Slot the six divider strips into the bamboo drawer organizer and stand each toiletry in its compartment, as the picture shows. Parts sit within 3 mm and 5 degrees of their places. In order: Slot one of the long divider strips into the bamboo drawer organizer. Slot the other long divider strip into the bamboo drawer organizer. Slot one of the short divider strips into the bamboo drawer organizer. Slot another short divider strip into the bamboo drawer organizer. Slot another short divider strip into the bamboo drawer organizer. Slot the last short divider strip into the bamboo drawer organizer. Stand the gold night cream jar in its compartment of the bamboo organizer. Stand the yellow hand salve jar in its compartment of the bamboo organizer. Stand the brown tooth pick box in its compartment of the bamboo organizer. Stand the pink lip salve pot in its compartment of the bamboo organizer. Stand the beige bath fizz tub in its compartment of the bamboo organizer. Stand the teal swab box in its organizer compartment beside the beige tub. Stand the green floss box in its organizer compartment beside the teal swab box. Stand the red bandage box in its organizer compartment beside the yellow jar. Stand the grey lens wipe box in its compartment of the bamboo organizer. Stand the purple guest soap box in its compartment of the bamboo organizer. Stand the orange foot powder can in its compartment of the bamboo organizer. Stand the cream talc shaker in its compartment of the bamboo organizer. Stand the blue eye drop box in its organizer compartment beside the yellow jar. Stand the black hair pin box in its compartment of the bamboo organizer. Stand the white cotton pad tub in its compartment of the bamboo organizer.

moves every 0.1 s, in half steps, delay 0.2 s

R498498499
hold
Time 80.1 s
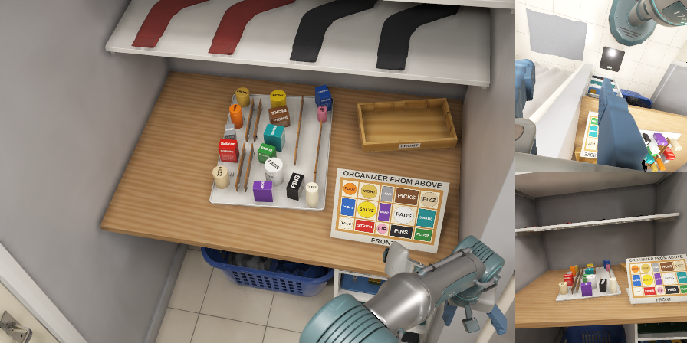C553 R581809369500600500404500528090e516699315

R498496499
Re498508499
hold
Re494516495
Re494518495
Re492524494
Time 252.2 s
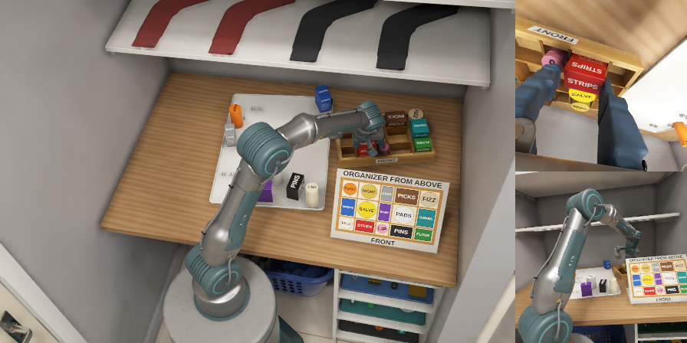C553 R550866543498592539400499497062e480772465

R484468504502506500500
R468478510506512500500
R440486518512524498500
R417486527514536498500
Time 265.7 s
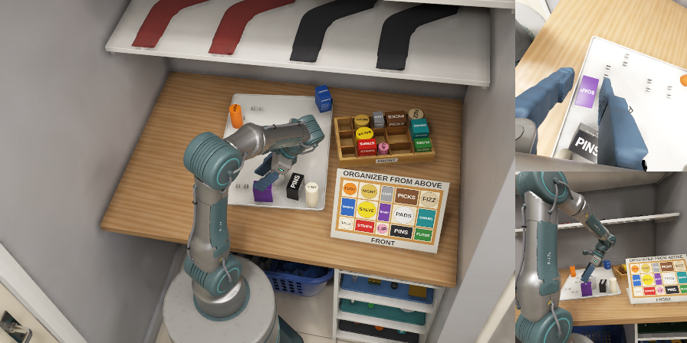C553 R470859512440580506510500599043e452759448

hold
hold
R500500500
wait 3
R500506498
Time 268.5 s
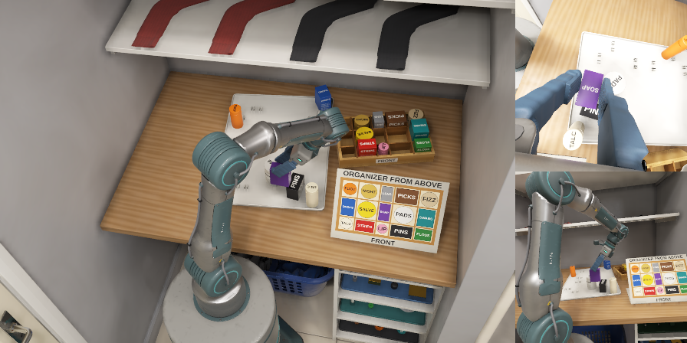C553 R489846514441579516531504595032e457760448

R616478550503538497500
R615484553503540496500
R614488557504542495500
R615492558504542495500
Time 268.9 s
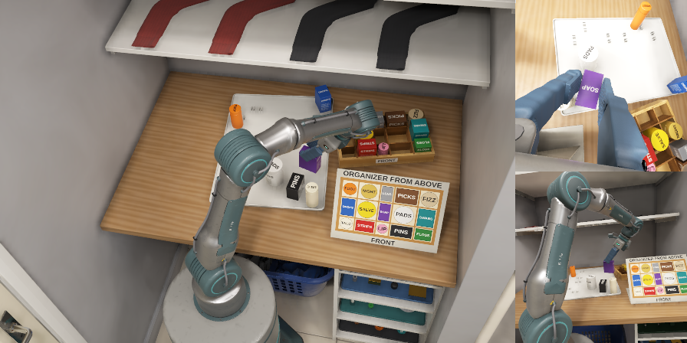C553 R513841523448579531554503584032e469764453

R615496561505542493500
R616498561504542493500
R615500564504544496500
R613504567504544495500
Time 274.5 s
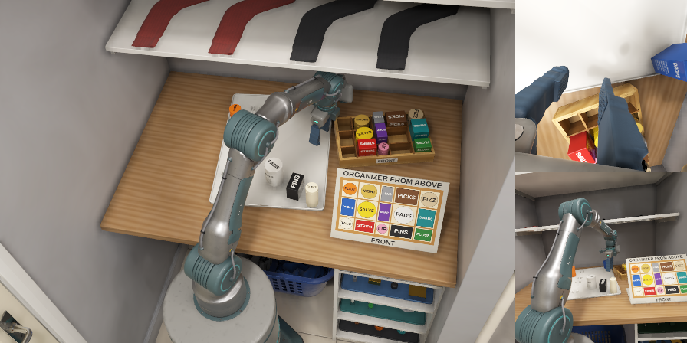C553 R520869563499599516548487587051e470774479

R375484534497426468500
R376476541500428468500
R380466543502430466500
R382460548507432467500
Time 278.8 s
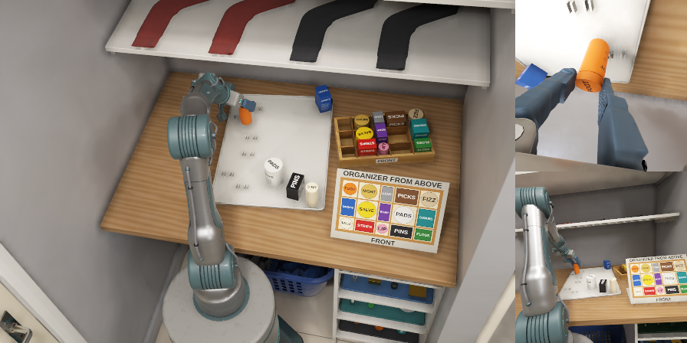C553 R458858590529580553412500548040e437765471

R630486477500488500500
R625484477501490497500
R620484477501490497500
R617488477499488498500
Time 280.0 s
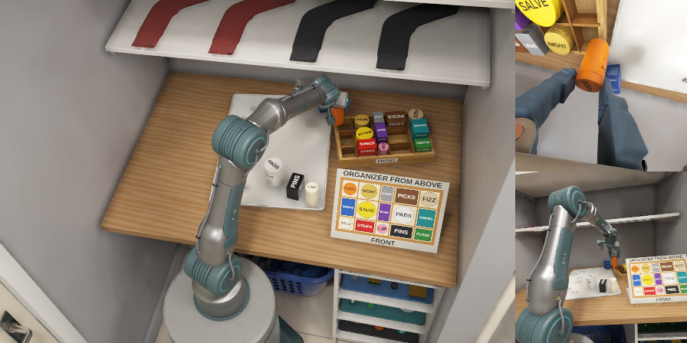C553 R534851576515580558403500525040e466768468

R501506498499500498500
hold
hold
R498496499
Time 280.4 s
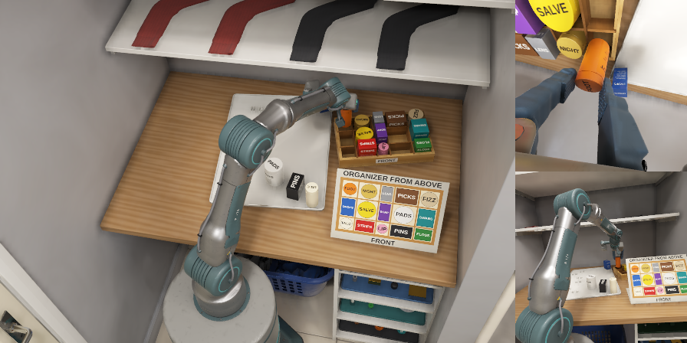C553 R538853575514580559403500524040e470769470

hold
hold
R496496499
R494496500
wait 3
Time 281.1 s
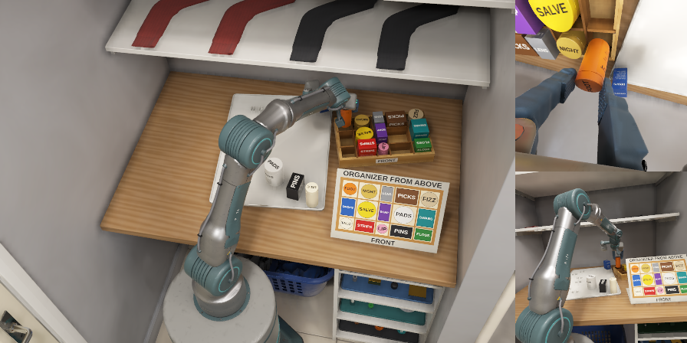C553 R538853575514580559403500524040e470769470

R496502499
R496510499
R498520499
R498526499
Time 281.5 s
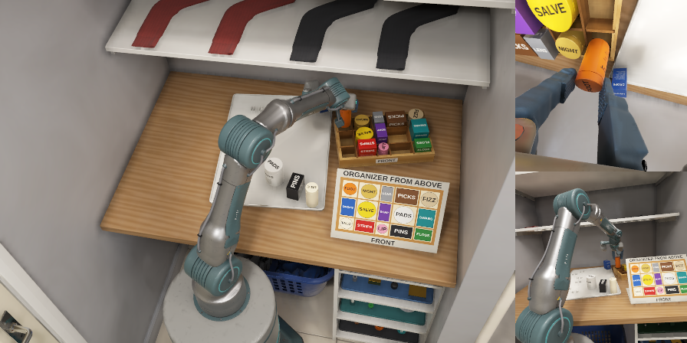C553 R538853575514580559403500524040e470769470

R498528499
R498530499
R498526499
R498520499
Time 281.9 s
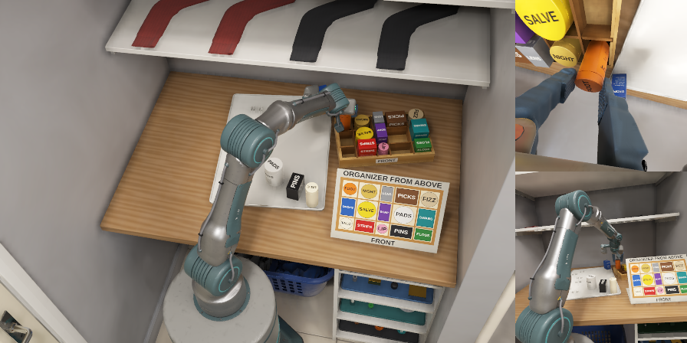C553 R538859575514580559403500524040e471770471

R498512499
R498506499
hold
R498498499
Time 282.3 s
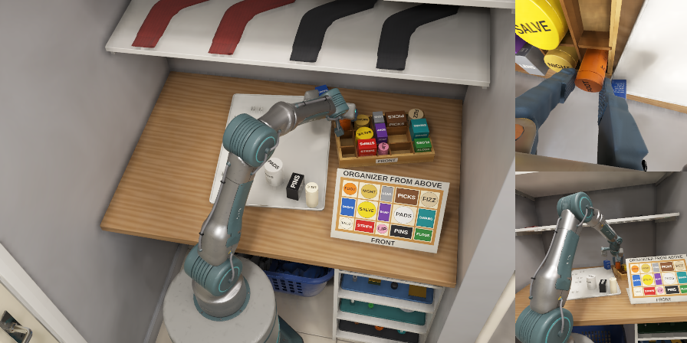C553 R538864575514580559403500524040e472771472

hold
hold
R498498499500500500510
R498498499500500500507
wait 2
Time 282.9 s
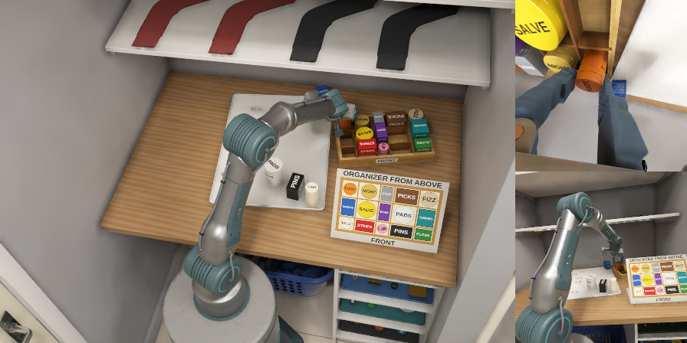C553 R538864575514580559403500524040e472772472

R498494499
R496492499
R494482499
R494468499
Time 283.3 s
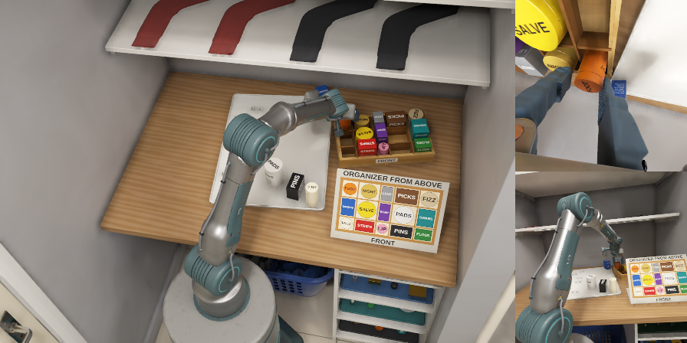C553 R538864575514580558403500524047e472772472

R495462495
R493466487500498500503
R484474469498496500503
R474478445498494500503
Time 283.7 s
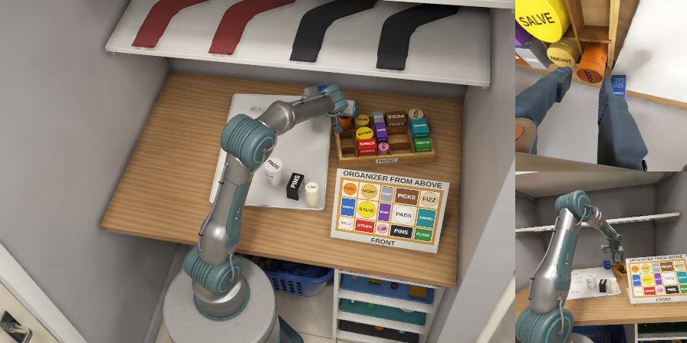C553 R537859575514580559403500524047e471770471

R462484416496494501500
R455486397496492501500
R449486386494490501500
R447488382494490501500
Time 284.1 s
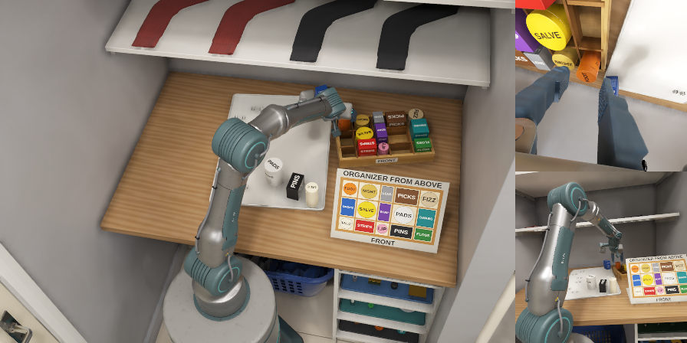C553 R532855565512581558402500520050e465765463

R447490381492490501500
R447492383492490501500
R447492382492490501500
R448494381492490501500
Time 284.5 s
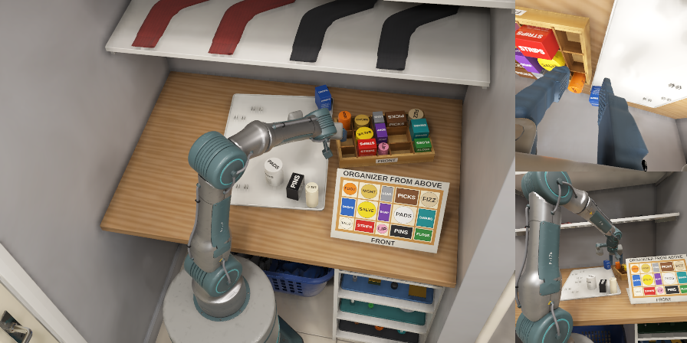C553 R522853541508582556401500514050e453759447

R448494385492490501500
R453496391492490501500
R460498410494492500500
R471502435494494500500
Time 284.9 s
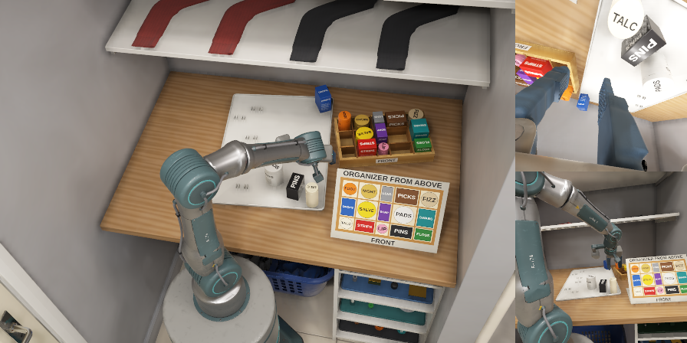C553 R511852517504585553400501507050e439757433

R483510460
R494518482
R498520494
hold
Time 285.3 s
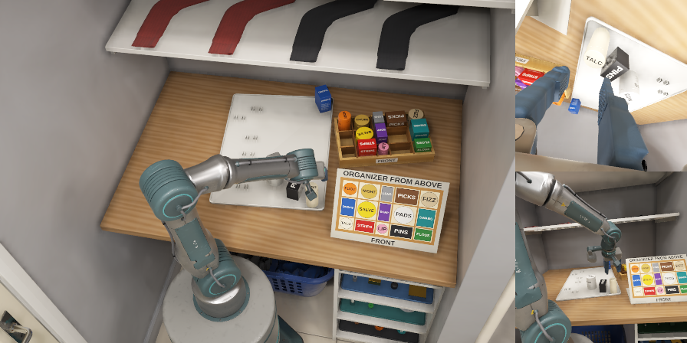C553 R505853503502586551400501503050e429758427

R498500498
hold
hold
R500508498
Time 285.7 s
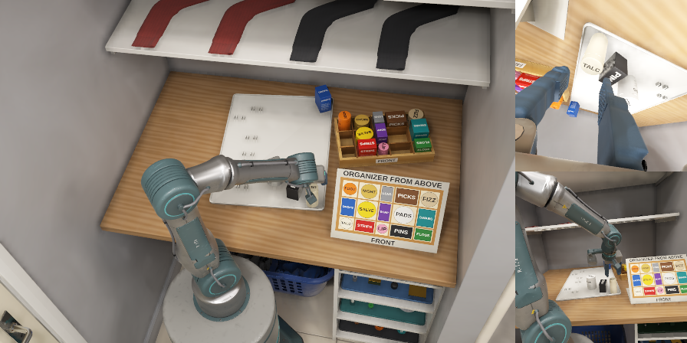C553 R505855502502587550400501502050e430758428

R500520498
R500530498
R500532498
R502524498
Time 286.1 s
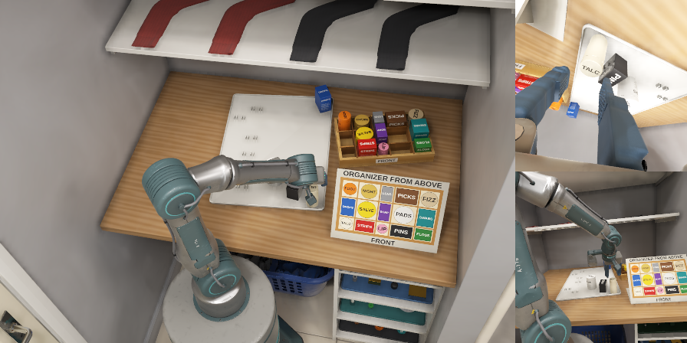C553 R505858502502587550400501503050e431757429

R502514498500500500485
hold
R500500498
hold
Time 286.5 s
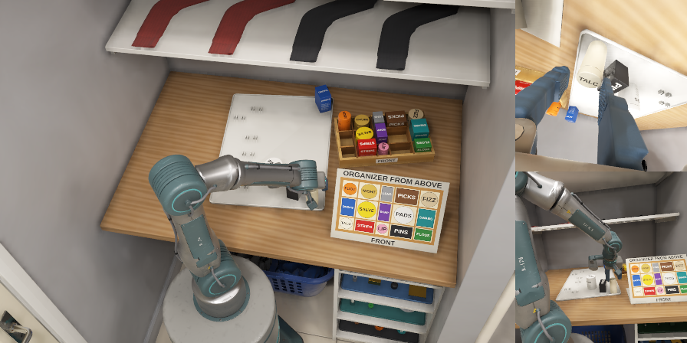C553 R506863502502587550400501502048e434757430

R498496498
R498484500500500500496
R500470502500502500500
R508468512500508500500
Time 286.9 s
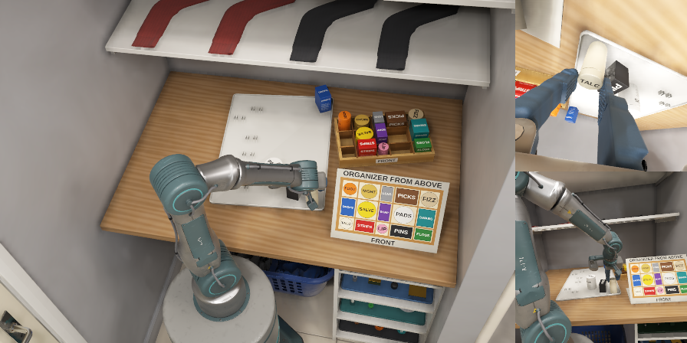C553 R506863502502587550400500502037e434757431

R521474527500518500500
R536478548500530498500
R550476564502542498500
R555476571502546498500
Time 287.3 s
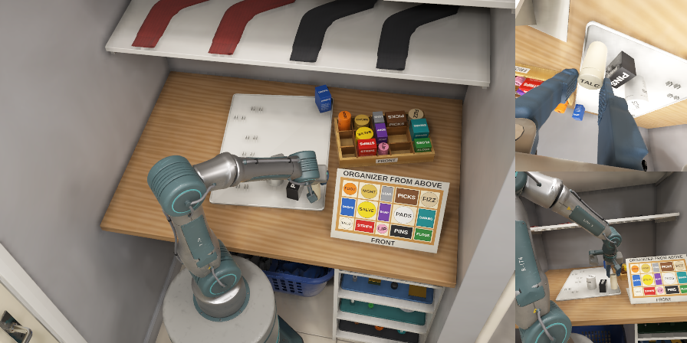C553 R509858506506587549401500512037e434757430

R555478569502546500500
R553480567502544499500
R552482563502542499500
R551482561502540499500
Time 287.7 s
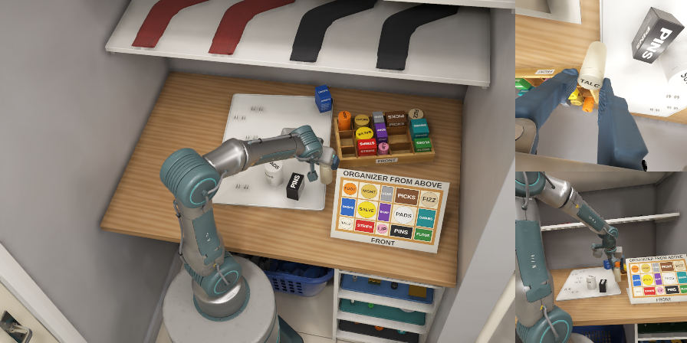C553 R520854521521587545409501542037e441757435

R551484561502542499500
R552486564502544499500
R554490565502544499500
R551494559501538499500
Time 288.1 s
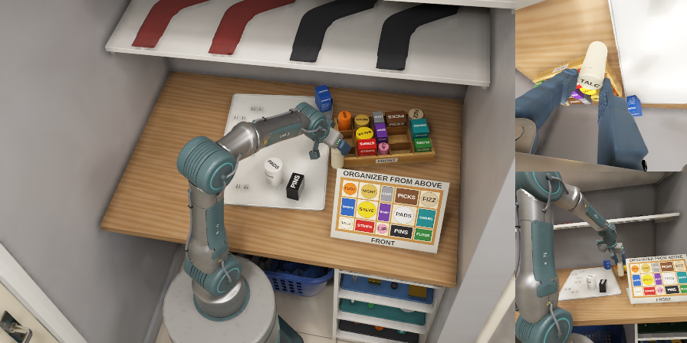C553 R531851534534587537426500567037e449758444

R541496547501532498500
R524502528503520500500
R509506511503510499500
R502506501
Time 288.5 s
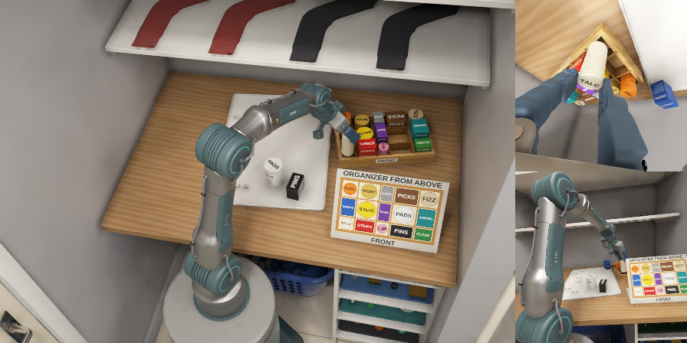C553 R542850546542587527445500584037e458762457

hold
hold
hold
R497502498502500501500
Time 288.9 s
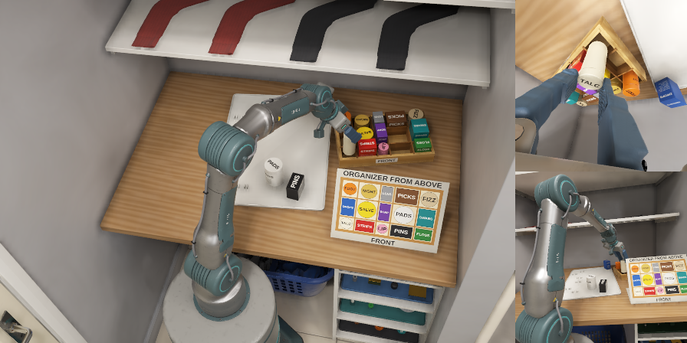C553 R542852547542587527447500585037e459763460

R497510498503500502500
R498518499
R498524499
R498530499
R497530498
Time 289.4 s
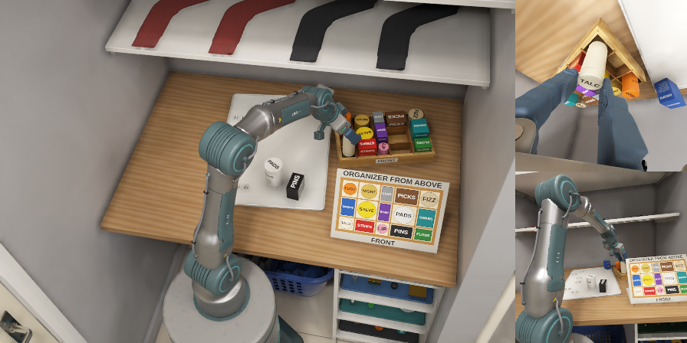C553 R542854547542587528447498585037e460763460

R497526498
R497520498
R498512499
R498506499
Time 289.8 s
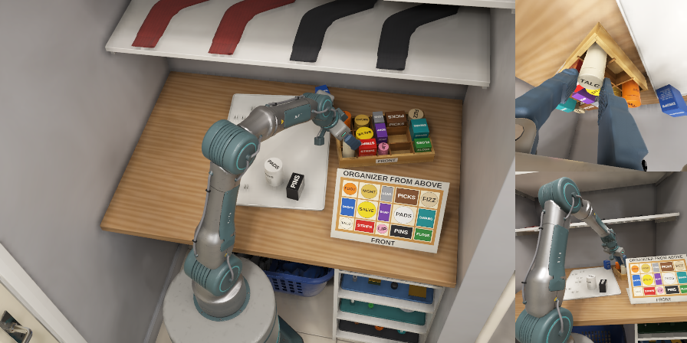C553 R542861547542587528447498585037e461764462

hold
hold
R497498498500500500510
R498498499500500500506
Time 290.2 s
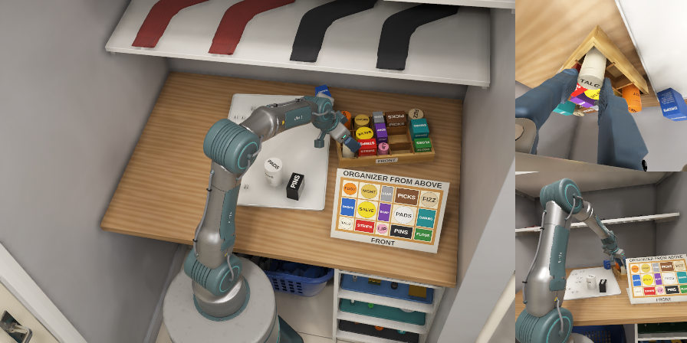C553 R542863547542587528447498585037e462764462

hold
hold
hold
R496494500
R495488501
